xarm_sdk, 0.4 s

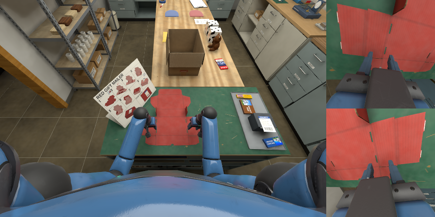R 437 -199 69, 9 16 -98, 1 -99 -16, 45. L 436 77 69, 9 -16 -98, 1 -99 16, 45. Base. Head 0 58. Camera 100 0 849, 53 0 -85, 0 -100 0
right.set_servo_cartesian([437.1, -198.9, 68.8, -170.8, -5.0, -0.4])
right.set_gripper_position(409)
left.set_servo_cartesian([435.7, 77.4, 68.8, 170.7, -5.0, 1.2])
left.set_gripper_position(410)
base.move(0.0, 0.0, 0.0)
head.move(0.0, 58.0)

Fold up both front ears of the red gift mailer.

right.set_servo_cartesian([379.4, -229.6, 45.2, -174.7, -3.0, 0.1])
left.set_servo_cartesian([378.2, 107.3, 46.0, 174.6, -3.1, 0.6])
base.move(-0.2, 0.0, 0.0)
